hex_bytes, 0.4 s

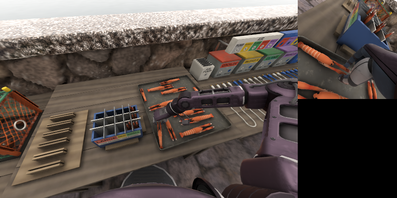R 54 493 240, 0 100 0, -100 0 -4, 9, tips 13 24 105, 13 55 105, 5 37 59, -8 34 53, -18 33 48. Base. Head -1 50. Camera 520, 0 77 64, 100 0 0

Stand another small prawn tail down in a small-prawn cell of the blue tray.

90380C41A800800800FFF800800800800800800800800800800800800800800800800800800800800
